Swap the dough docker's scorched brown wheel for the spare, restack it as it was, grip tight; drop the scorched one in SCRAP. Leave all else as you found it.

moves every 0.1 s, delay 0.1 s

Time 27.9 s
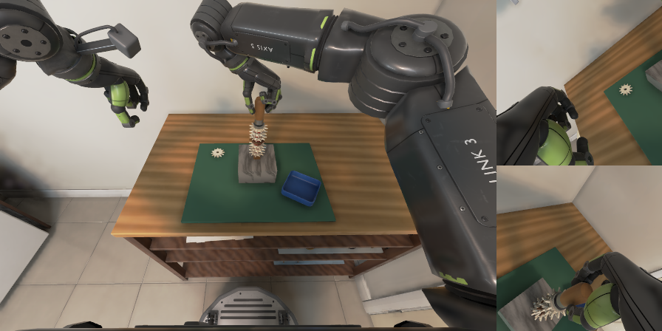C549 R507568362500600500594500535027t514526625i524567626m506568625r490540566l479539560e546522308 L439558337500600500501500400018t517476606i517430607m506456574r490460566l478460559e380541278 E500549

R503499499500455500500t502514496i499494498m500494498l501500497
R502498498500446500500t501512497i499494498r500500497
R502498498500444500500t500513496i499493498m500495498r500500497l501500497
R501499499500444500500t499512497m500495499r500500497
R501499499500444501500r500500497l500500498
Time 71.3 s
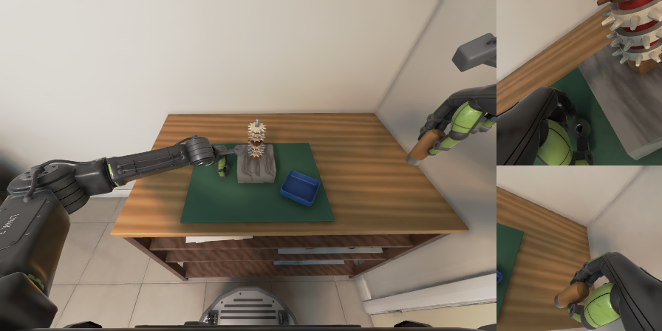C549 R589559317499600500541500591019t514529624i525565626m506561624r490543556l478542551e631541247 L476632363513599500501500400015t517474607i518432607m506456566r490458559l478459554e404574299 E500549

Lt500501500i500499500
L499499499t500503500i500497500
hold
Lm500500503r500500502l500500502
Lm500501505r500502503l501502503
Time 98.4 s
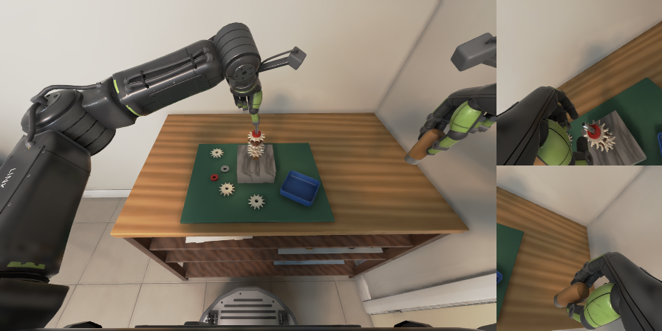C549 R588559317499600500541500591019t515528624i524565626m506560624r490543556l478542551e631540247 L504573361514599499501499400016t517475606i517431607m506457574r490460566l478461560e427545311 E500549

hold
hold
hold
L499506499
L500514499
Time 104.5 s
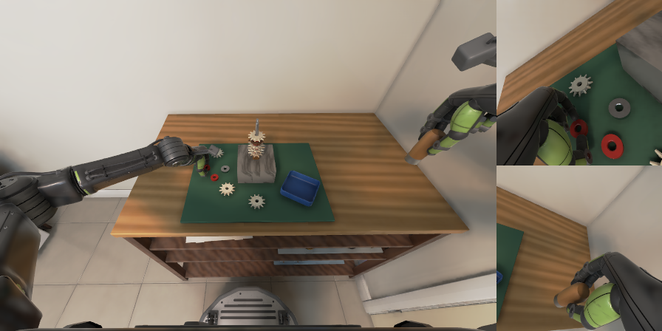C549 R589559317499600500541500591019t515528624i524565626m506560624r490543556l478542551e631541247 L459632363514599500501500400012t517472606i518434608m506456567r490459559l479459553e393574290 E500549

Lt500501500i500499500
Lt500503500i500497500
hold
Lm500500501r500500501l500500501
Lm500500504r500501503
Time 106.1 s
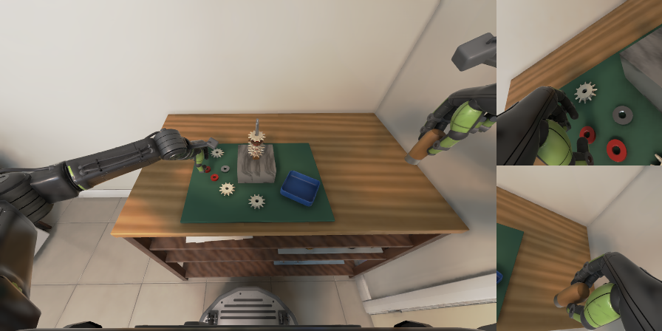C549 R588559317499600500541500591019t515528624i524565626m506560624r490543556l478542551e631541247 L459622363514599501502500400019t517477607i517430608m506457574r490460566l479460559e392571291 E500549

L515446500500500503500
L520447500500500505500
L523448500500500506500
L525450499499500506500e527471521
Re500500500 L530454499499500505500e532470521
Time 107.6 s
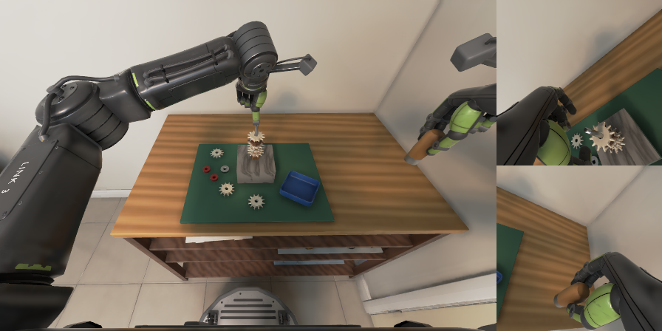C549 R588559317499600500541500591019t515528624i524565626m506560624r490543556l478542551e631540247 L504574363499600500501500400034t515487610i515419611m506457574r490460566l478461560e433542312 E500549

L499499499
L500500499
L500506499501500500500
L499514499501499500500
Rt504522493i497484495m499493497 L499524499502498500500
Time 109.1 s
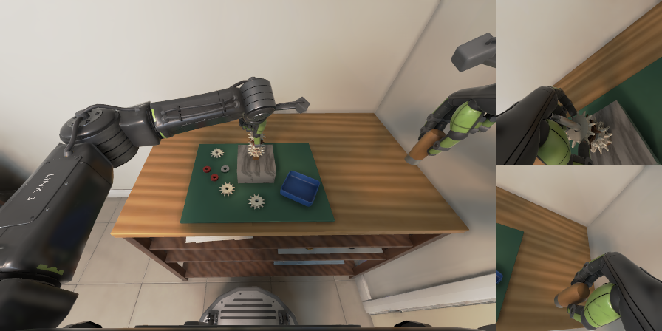C549 R588559317499600500541500591019t513528624i523565626m506561624r490543556l478542551e631541247 L505593363500600504506504400027t515482608i516424609m506456572r490460565l479461559e433553313 E500549

Lt501493498i501506498m500500497r500500497l501500498
Li501506498m500500497l500500498
Lt501493498m500500497r500500497l500500498
Rt505522493 Lm500500497l500500498
Lm500500497r500499497l500499498
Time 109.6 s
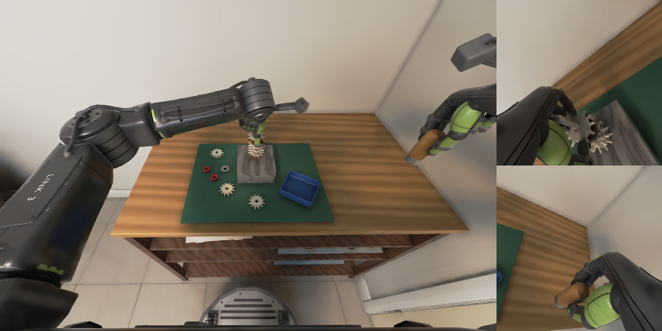C549 R588559317499600500541500591019t513528624i523565626m506561624r490543556l478542551e631541247 L505594363500600503506503400024t516480607i516426607m506456569r490460560l479460555e433553313 E500549

L500495499
L500490499m500500497r500499498l500499498e502490501
L500480499e501487500
L499471499e502486500
L499466499m500499498r500499499l500499499e504482500
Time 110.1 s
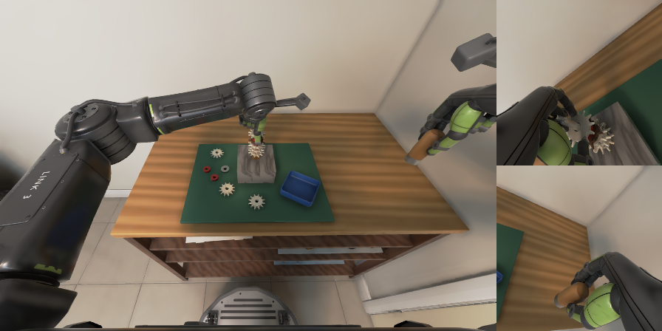C549 R588559317499600500541500591019t515528624i523565626m506561624r490543556l478542551e631540247 L505590363500600503506503400024t516480607i516426607m506456565r490459557l478459552e433550313 E500549

L499466499
L499470500
L498479499r499498499
L498488499
hold
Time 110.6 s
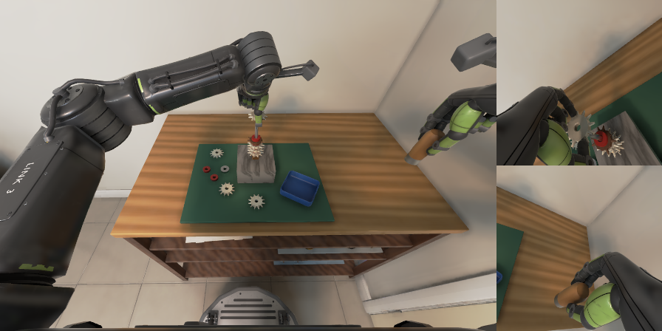C549 R588559317499600500541500591019t515528624i523565626m506561624r490543556l478542551e631540247 L505574363500600504506504400024t516480607i516426607m506455563r490458556l478458551e434542313 E500549

L499498499
hold
hold
L497499496
L495498490
L490497479
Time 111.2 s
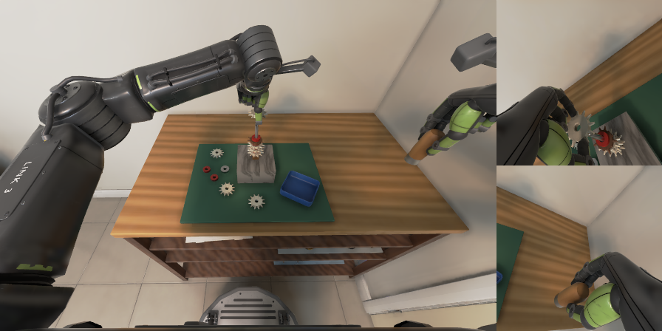C549 R588559317499600500541500591019t515528624i523565626m506561624r490543556l478542551e631540247 L504573363500600504506504400024t516480607i516426607m506455563r490457556l478458551e434542312 E500549

L486497467
L482501459e478501496
L481508455e477502495
L481519456
L483530461499501500500
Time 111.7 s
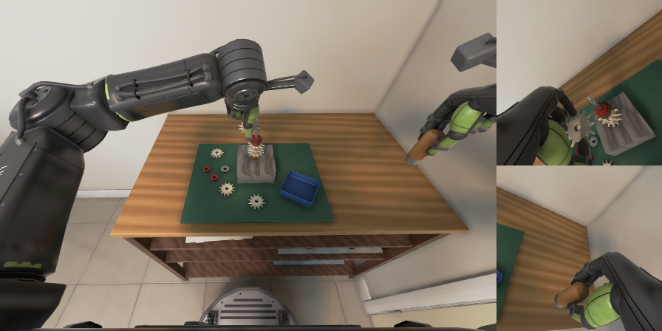C549 R588559317499600500541500591019t515528624i523565626m506561624r490543556l478542551e631540247 L497574345500600504506504400024t516480607i516426607m506455563r490457556l478458551e424542311 E500549

L487539469499502500500
L490546476
L492548480499502500500
Rt502522493 L493549482e491527495
L493549483500502500500e493527494
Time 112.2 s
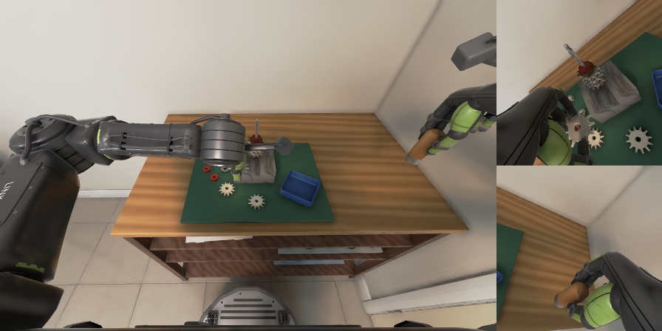C549 R588559317499600500541500591019t515528624i523565626m506561624r490543556l478542551e631540247 L491596330500600504503504400024t516480607i516426607m506455563r490457556l478458551e416555308 E500549

L493550484e494527494
L495549487e496527494
L497544493e498525494
L498536497e499519495
L499527498500501500500
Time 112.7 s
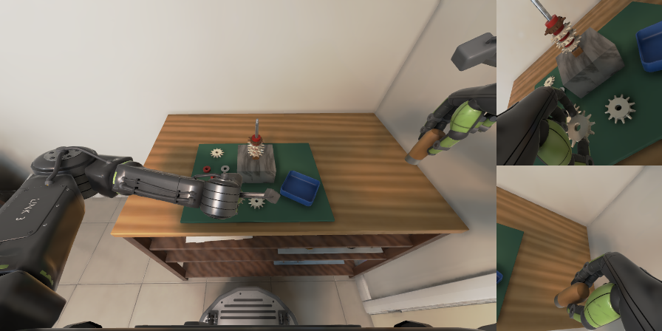C549 R588559317499600500541500591019t514528624i523565626m506561624r490543556l478542551e631540247 L489623323500600504502504400024t516480607i516426607m506455563r490457556l478458551e413570305 E500549

L499517499
L499511499
L499506499t500495499i500505499m500500501r500501501l500501501
Lt500500501i500500501m500501505r500501502l500500503
L499497500t499506503i499495503m500502508r501504506l501502506
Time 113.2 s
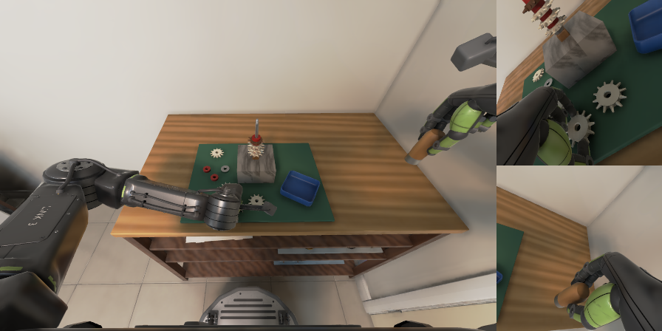C549 R588559317499600500541500591019t514528624i523565626m506561624r490543556l478542551e631540247 L488633323499600503501503400024t516480607i516426607m506455563r490457556l478458551e413575303 E500549

L499496499t499507503i499494503m500500506r500502509l501502507
L499496499t499507503i499494503m500500506r500501507
Lt500503501i500497501m500500504l501501503
Li500499500r500500502
Lr500500501
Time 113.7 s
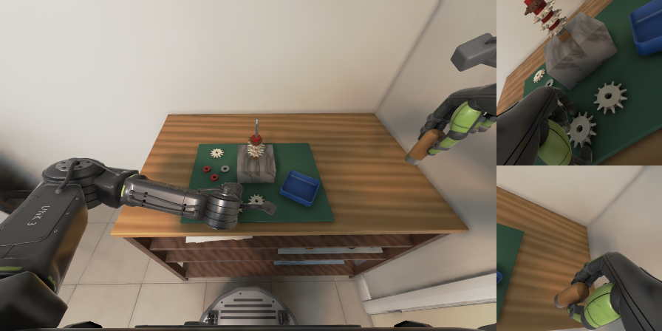C549 R588559317499600500541500591019t514528624i523565626m506561624r490543556l478542551e631540247 L488632323500600503501503400035t515487611i515419611m506456573r490460565l479461559e413575304 E500549

Lm500500501
L499495499
L499490499
L499480499
Rt504522493 L499469500t500499499i500501499e500483505
L500458502500500499500t502488496i502512496e499476506
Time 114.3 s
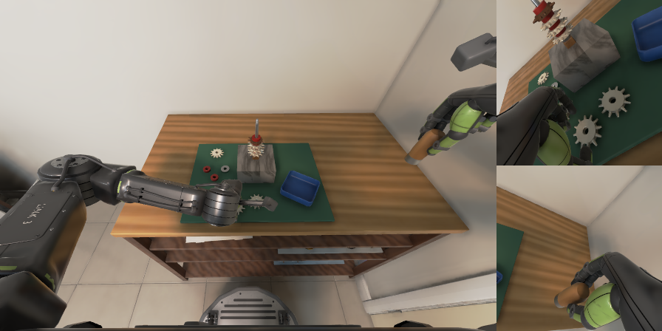C549 R588559317499600500541500591019t514528624i523565626m506561624r490543556l478542551e631540247 L488626323500600503501503400035t516487610i515419611m506456574r490460566l479461560e413573304 E500549

L501450505500500498500t501490497i501508498e499474505
L502447509499500495500t499499499i500501499m500500499r500500499l500500499e495472503
L503447513499500492500t500499499i500503499m500500499r500499500l500499500
L504448517499500490500m501500500r500499500l500499500
L504449520499500489500t501497499m500500501r500500501l500500501
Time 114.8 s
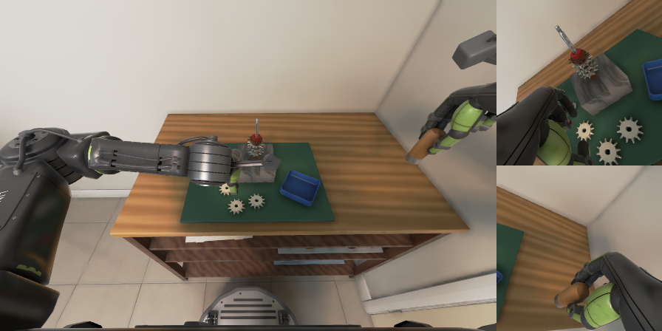C549 R588559317499600500541500591019t514528624i523565626m506561624r490543556l478542551e631540247 L490598328509600503501503400022t516479607i517428608m506456574r490460566l479461559e410558306 E500549

L506453524498500489500i500501500l500501500
L508457530498500488500t500498499i500502499m500500499r500500499l500500499e498485500
L512465536499500491500t500499500i500501500m500500499r500500499l501500500
L515474542t500499499i500503499l500500499
L516484544501500499500t500501500i500500501m500500501r500500501l500500501
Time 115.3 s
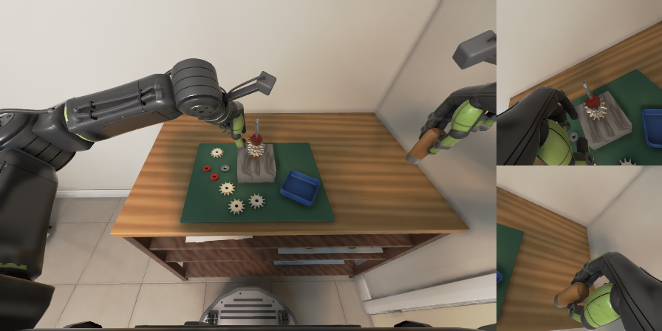C549 R588559317499600500541500591019t514528624i523565626m506561624r490543556l478542551e631540247 L496576345527596500501499400017t517476606i517431607m506456574r490460565l479461559e409550306 E500549

L515492543t500499500
L512498534
L507500522
L503500511
Ll500500499
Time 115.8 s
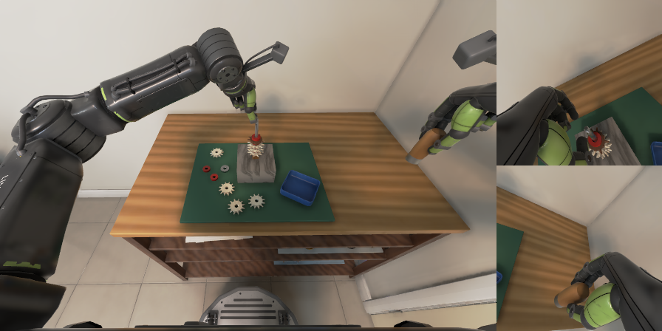C549 R588559317499600500541500591019t514528624i523565626m506561624r490543556l478542551e631540247 L503573363527596500501499400016t517475606i517431608m506456575r490460566l478461560e421548310 E500549

hold
hold
L499500499
L500505499
L500511499e499504500
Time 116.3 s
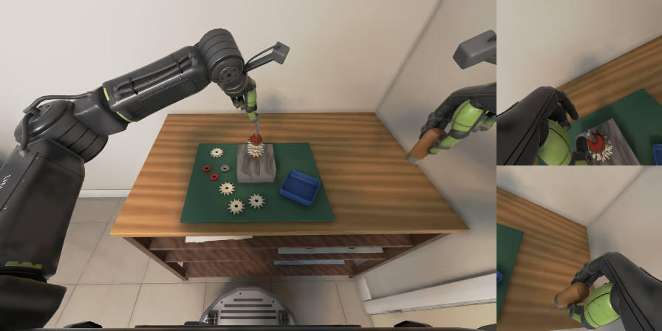C549 R588559317499600500541500591019t514528624i523565626m506561624r490543556l478542551e631540247 L503573363527596500501500400016t517475606i517431608m506456575r490460566l478461559e421548310 E500549

L501519499e500508500
L501526499e500512500
L502531498
L502529499
L501523499
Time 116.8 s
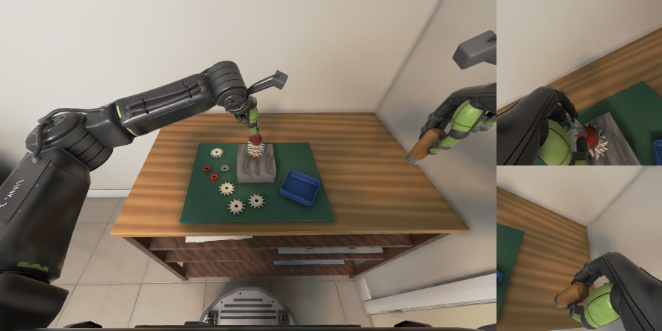C549 R588559317499600500541500591019t514528624i523565626m506561624r490543556l478542551e631540247 L504586363527596500501500400016t517475606i517431608m506456575r490460566l478461559e421554310 E500549

L500517499
L500512499
L499508499
L499504499
hold
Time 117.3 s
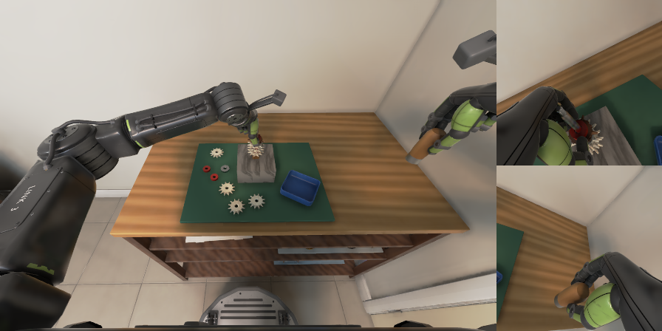C549 R588559317499600500541500591019t514528624i523565626m506561624r490543556l478542551e631540247 L505595364527596500501500400016t517475606i517431608m506456575r490460566l478461559e421559310 E500549

L499499499
Lt501495500i501505500
hold
Li501505500
Lt500500499i500502498m500500499r500500499
Lt500497498i500504497m500500497r500500497l501500498
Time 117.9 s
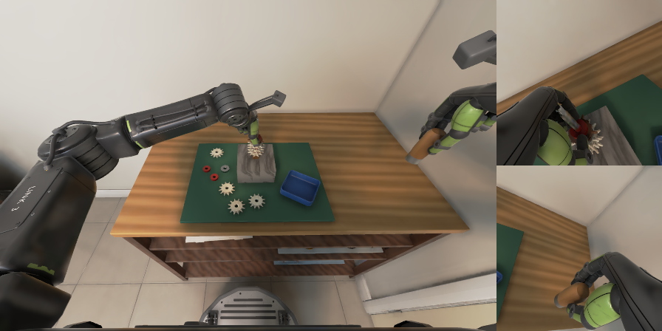C549 R588559317499600500541500591019t514528624i523565626m506561624r490543556l478542551e631540247 L505595364527596500501500400012t518473607i518434609m506456574r490460566l478461559e421560310 E500549

Lt500495498i501505497
Li501505498m500500497r500500497l501499497
Lt500497499i501504499m500500497r500500497
Lt500498499i500503499m500500497r500500497l500500498
Lm500500497r500500497l500500498
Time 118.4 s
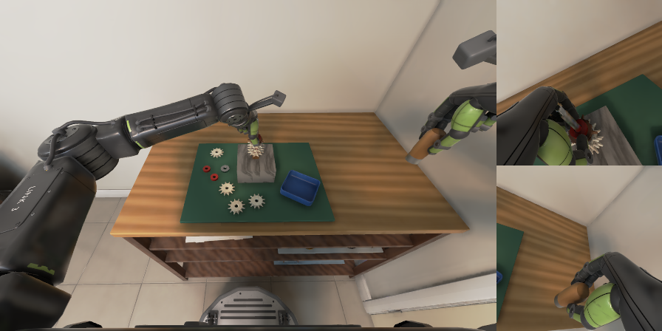C549 R588559317499600500541500591019t514528624i523565626m506561624r490543556l478542551e631540247 L505595364527596500501500400012t518473606i518434608m506456570r490460562l479460556e421560310 E500549

Lm500500497r500499498
L499498499
L499493499
L499485499
L499476499
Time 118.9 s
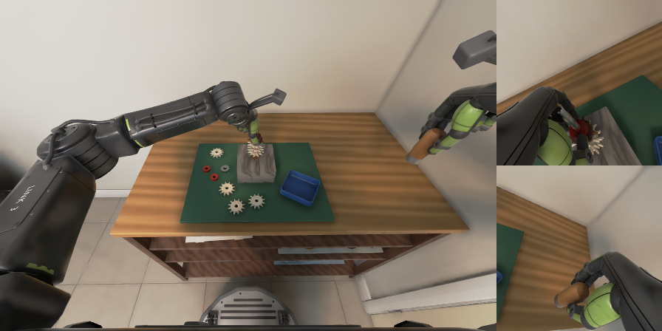C549 R588559317499600500541500591019t514528624i523565626m506561624r490543556l478542551e631540247 L505593364527596500501500400012t518473606i517434608m506456566r490459560l479460554e421559310 E500549

L499468499e503482502
L499464499e503478502
L499466499
L498474499
L499481499
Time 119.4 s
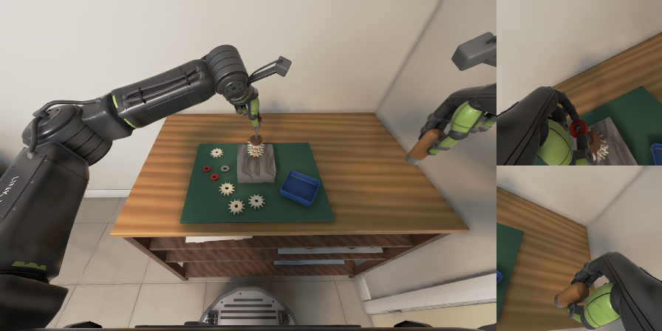C549 R588559317499600500541500591019t514528624i523565626m506561624r490543556l478542551e631540247 L505577363527596500501500400012t518473606i517434608m506456566r490459560l479460554e422551311 E500549

L499490499
hold
hold
hold
L493498496
L486498492
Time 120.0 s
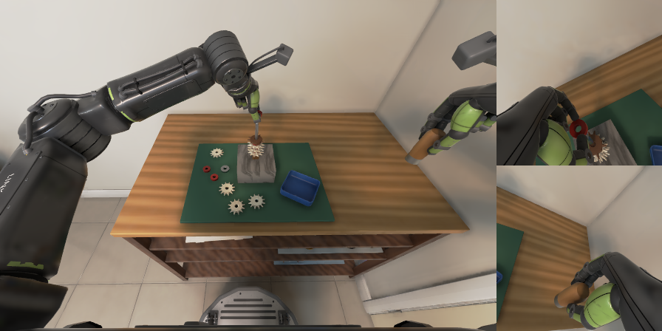C549 R588559317499600500541500591019t514528624i523565626m506561624r490543556l478542551e631540247 L505574363527596500501500400012t518473606i517434608m506456566r490459560l479460554e423548311 E500549

L473497487
L463498481
L456504477t499498499i501504499e458506482
L455512476e456507477
L458522478t499497499r499499499l500499499
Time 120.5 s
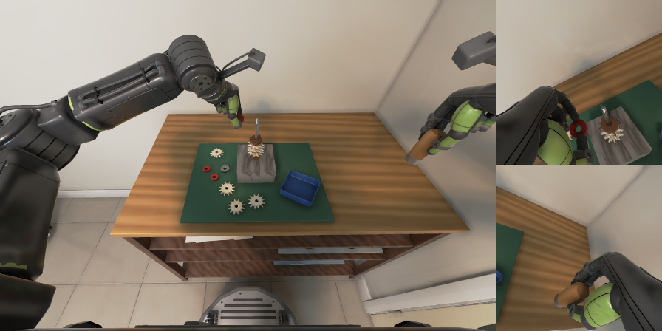C549 R588559317499600500541500591019t514528624i523565626m506561624r490543556l478542551e631540247 L490574356527596501501501400012t518473606i517434608m506456566r490459560l479460554e407550305 E500549

L463532480t499498499m500499499
L469539483
L474545486m500500501
L477547487
Ri498484495m500494498 L478547488
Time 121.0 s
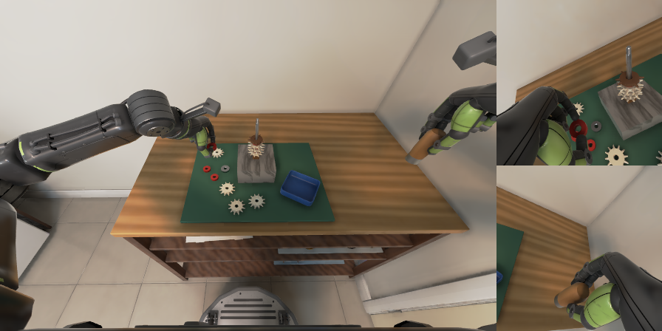C549 R589559317499600500541500591019t514528624i523565626m506561624r490543556l478542551e631540247 L471593346527596501501500400013t517472606i518434608m506456566r490458559l478459553e389560291 E500549

L479548488e482516475
L481549489e486513478
L487548492
L492545495
L497534497
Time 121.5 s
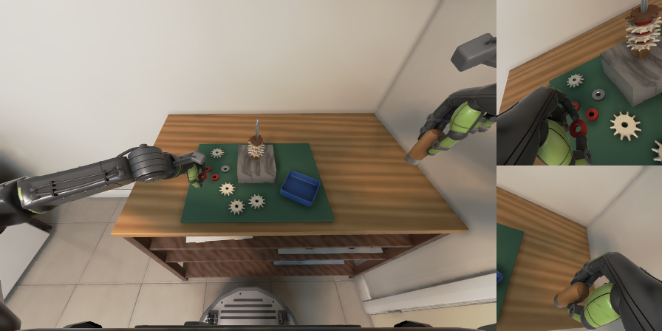C549 R589559317499600500541500591019t514528624i524565626m506561624r490543556l478542551e632541247 L461620341527596501501500400012t517472606i518434608m506456567r490458559l478459553e381570279 E500549

L499523499500500499500
L500515499
L500510499i500503499l500500501
Lt500499500i500501500l500500501
Lt500501500i500499500l500500499
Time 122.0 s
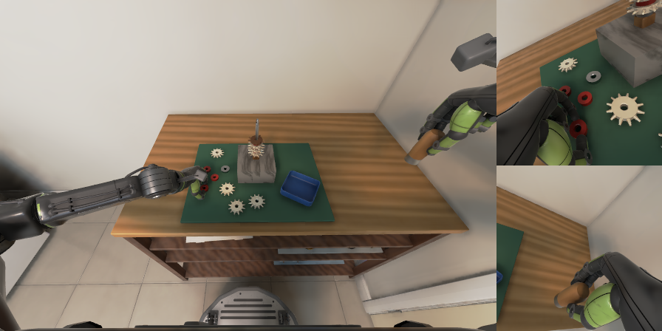C549 R589559317499600500541500591019t514528624i524565626m506561624r490543556l478542551e632541247 L461633340528596500501500400012t517472606i518434608m506456567r490458559l478459553e382576277 E500549

Lt500504501i500497500l500500499
L499499499t500503500
Li500497500m500500501r500500501l501500501
Li500499499m500500504r500500502l500500502
Lm500500505r500499503l501502504
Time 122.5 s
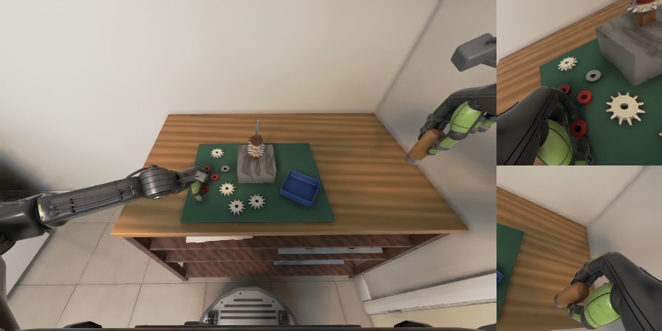C549 R589559317499600500541500591019t514528624i524565626m506561624r490543556l478542551e632541247 L461633340528596500501500400017t517476607i517431609m506456567r490458559l478459553e382576277 E500549

Lm500500505r500499503l501502504
Lr500500502l500500502
Lm500500502r500500502l500500502
L499498500
L499493500r500501501
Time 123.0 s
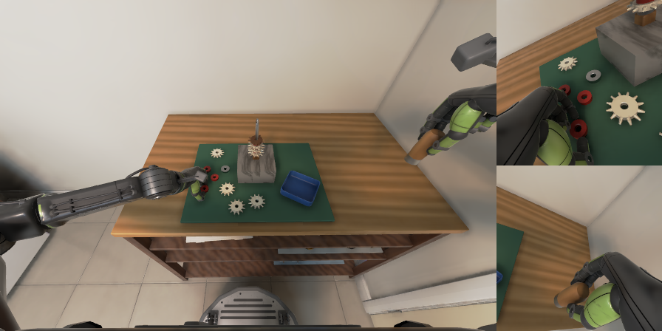C549 R589559317499600500541500591019t514528624i524565626m506561624r490543556l478542551e632541247 L461633340528596500501500400018t517476607i517430608m506456574r490458563l478460558e382576277 E500549

L500485499r500501501l501500501
L500473499
L500462500t500505500i499494500r500501501
L504453502t499511504i498489504e500479509
L509447504t498510504r500501501
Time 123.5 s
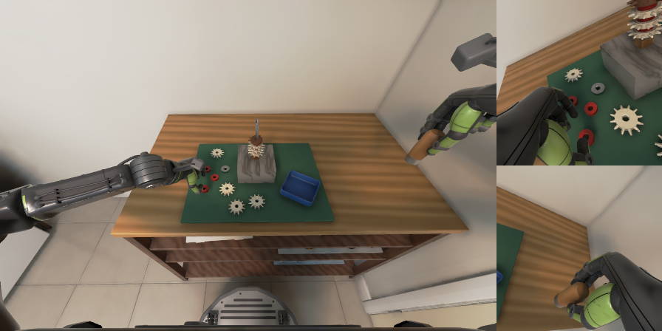C549 R589559317499600500541500591019t514528624i524565626m506561624r490543556l478542551e632541247 L461620341528596501501500400022t517479607i517427608m506456574r490459565l479461559e381572277 E500549

L515447508
L520449510
L522450512
L524450513e524478528
L529454515e530476530
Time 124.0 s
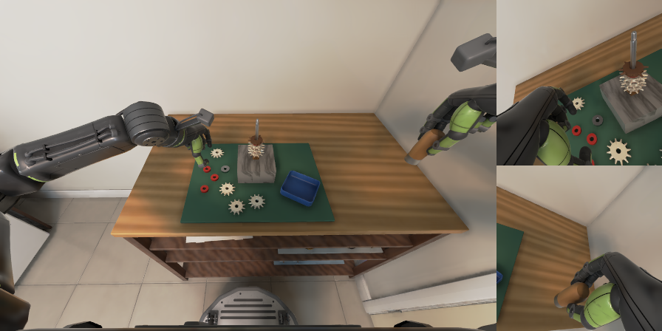C549 R588559317499600500541500591019t514528624i524565626m506561624r490543556l478542551e631541247 L471592346528596500501500400034t515487611i516420612m506456574r490460566l479461559e387561289 E500549

L534460517
L539469520
L543477522
L543487522
L539495520501500501500
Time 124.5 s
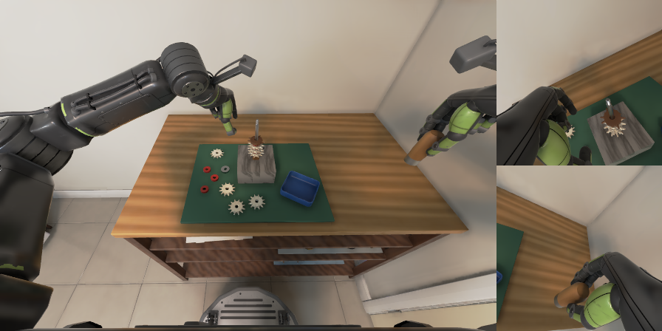C549 R588560317499600500541500591019t514528624i524565626m506561624r490543556l478542551e631541247 L492575357528596500501499400034t515487611i516420612m506456574r490460566l479461559e407552304 E500549

L528499515
Re500501500 L517499509e518495506
L507498503
hold
hold
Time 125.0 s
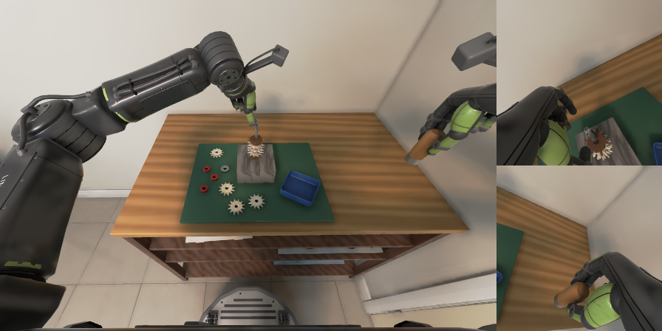C549 R588559317499600500541500591019t514528624i524565626m506561624r490543556l478542551e631540247 L503574363527596500501500400034t515487611i516420612m506456574r490460566l479461559e421548310 E500549

hold
L499505499500502499500
L500512499501504499500
L501521499501506500500
L501528500501508500500
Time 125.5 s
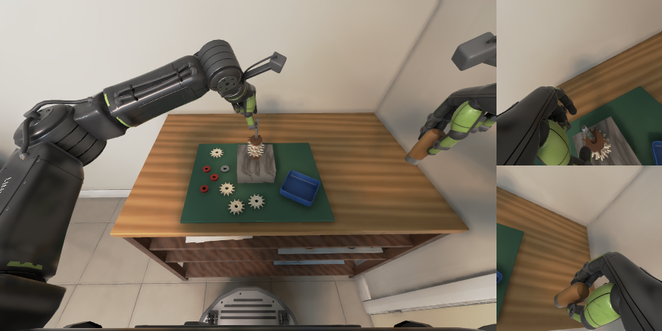C549 R588559317499600500541500591019t514528624i524565626m506561624r490543556l478542551e631540247 L503578363528596500497501400034t515487611i516420612m506456574r490460566l479461559e420550310 E500549

L502531500502509500500
L502531499502509499500
L502526498501508499500
L500519499501505500500
L499513499501502500500
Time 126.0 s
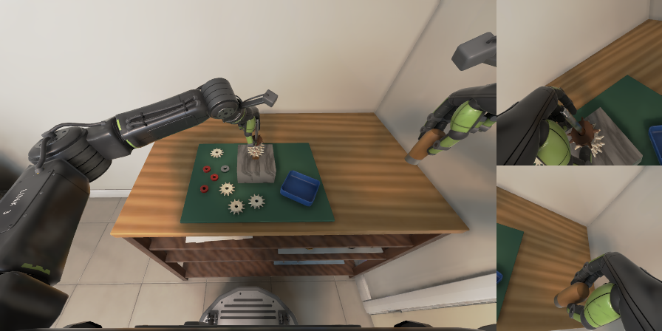C549 R588559317499600500541500591019t514528624i524565626m506561624r490543556l478542551e631540247 L505594363528596498481503402034t515487611i516420612m506456574r490460566l479461559e418560308 E500549

L499510499t502495496i501505496
L499505499t502488496i501511496
L499502499i501511497
Lt501490499i501506500
L499500499t500503499i501506499
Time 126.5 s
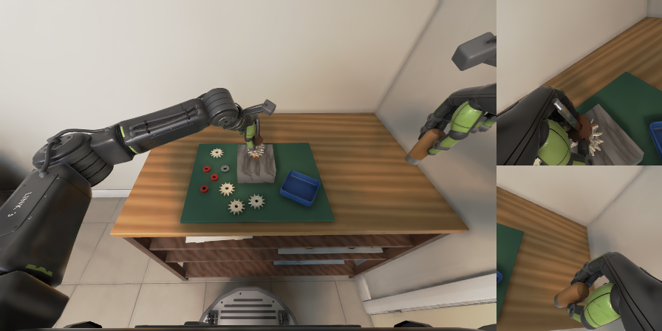C549 R588559317499600500541500591019t514528624i524565626m506561624r490543556l478542551e631540247 L505598363528596498481504402023t516479607i516427608m506456574r490460566l479461559e417563308 E500549

hold
Li501506499
Lt499498500i500502499
Lt500495499i501504498m500500498r500500499l500500499
Lt500493499i501506497m500500497r500500497l500500497
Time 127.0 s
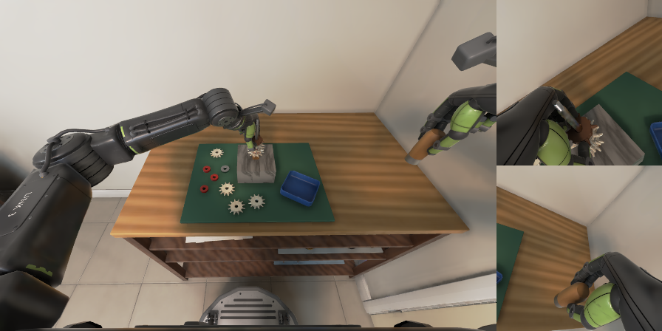C549 R588559317499600500541500591019t514528624i524565626m506561624r490543556l478542551e631540247 L505598364528596498481504402024t516482607i517429608m506456574r490460566l479461559e417563308 E500549

L499500498i501507497m500500497l501500497
Lm500500497r500500497
L499499499t500494499i501508498m500500497r500500497l501499498
L499493499500500501500m500500497l500500498e502492502
L500486499501500503500m500500497r500500497l500500498
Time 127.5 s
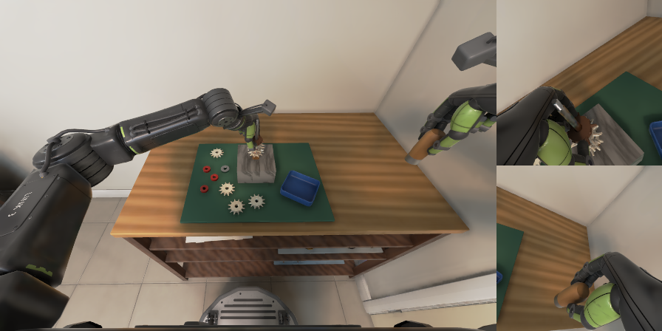C549 R588559317499600500541500591019t514528624i524565626m506561624r490543556l478542551e631540247 L505598363527596498481503402023t516480607i517428608m506456569r490460561l479460555e417563308 E500549

L500478499502500505500t501494498i502509497m500500497l500500498
L500475499501500506500m500500497r500499497l500499498
L500476499501500505500
L499482499501500504500i501509497m500499498r500499498l500499498
L499490499
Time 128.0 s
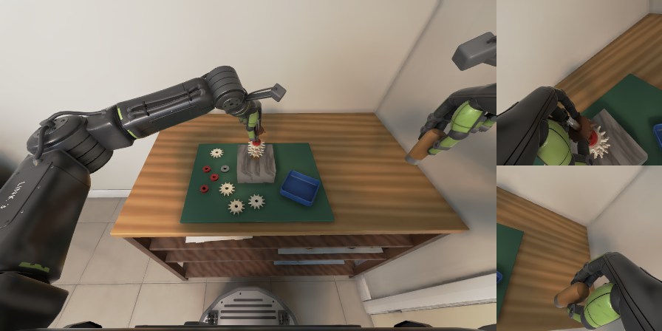C549 R588559317499600500541500591019t514528624i524565626m506561624r490543556l478542551e631540247 L505587363519598500480503402022t517479607i517429608m506456565r490459557l478459553e420555310 E500549

L499496499
Lm500500499r500498499l500499499
hold
L499498499
L499493499
L499486499
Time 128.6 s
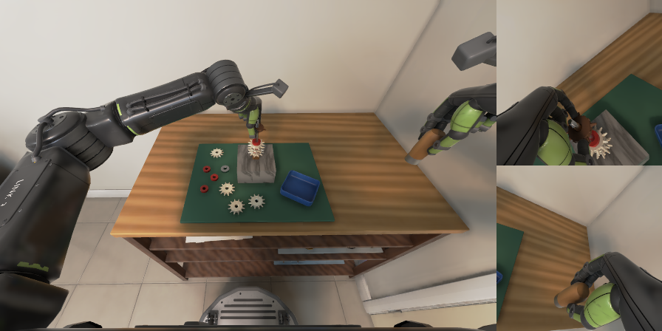C549 R588559317499600500541500591019t514528624i524565626m506561624r490543556l478542551e631540247 L505585363518598500480503402022t517479606i517428609m506455563r490457556l478458551e421554310 E500549

L499479499
L499475499
L499477499
L499483499e502487500
L499491499e501492500
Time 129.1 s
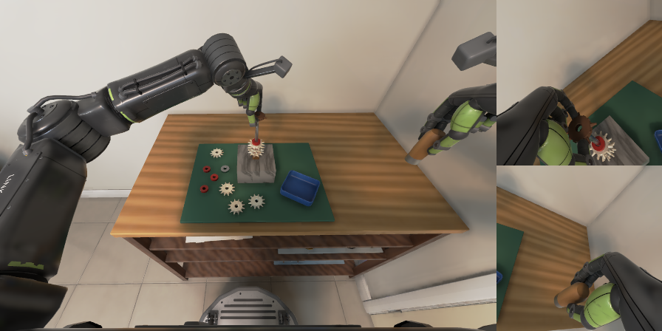C549 R588559317499600500541500591019t514528624i524565626m506561624r490543556l478542551e631540247 L505575363518598500480503402022t517479606i517428609m507455563r490457556l478458551e422549311 E500549

hold
Rt505522493
hold
L499498498
L503498496
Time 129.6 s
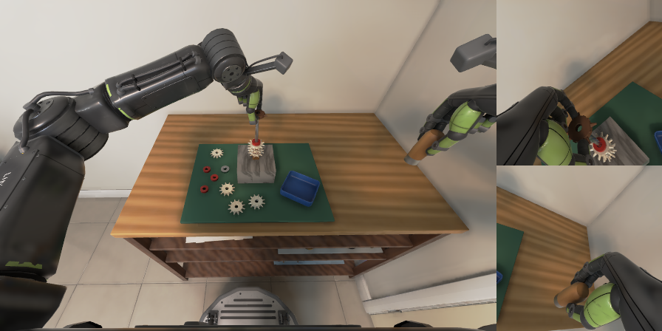C549 R588559317499600500541500591019t516528624i524565626m506560624r490543556l478542551e631540247 L505574363518598500480503402022t517479606i517428609m507455563r490457556l478458551e422547310 E500549

L509497492
L520497486
L529497480
L536502475
L539508473
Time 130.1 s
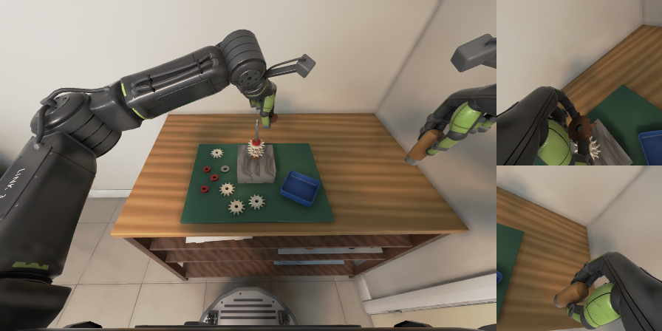C549 R588559317499600500541500591019t516528624i524565626m506560624r490543556l478542551e631540247 L515573357518598500480503402022t517479606i517428609m507455563r490457556l478458551e428546312 E500549

L536518474500497500500
Rt502522493i498483494 L532527477499494499500e529507502
L526536481499493499500e526513501
L521541484499493500500
L517544487499493500500
